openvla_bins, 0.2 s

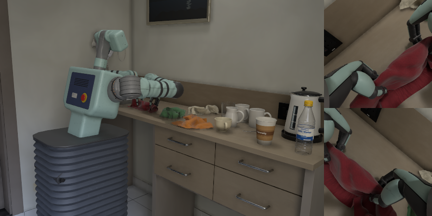R -64 -1 2015, -32 94 13, 70 14 70, 3, tips 13 27 105, 18 43 104, 5 42 107. L -155 -23 2112, -12 99 -12, -68 -17 -71, 1, tips 12 -26 105, 21 -38 104, 3 -41 106. Base. Camera 1259, 2 -98 -20

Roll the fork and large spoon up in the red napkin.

144 126 142 141 130 117 0 128 128 128 128 128 128 128 128 128 143 125 142 140 131 116 0 128 128 128 128 128 128 128 128 128 128 128 128
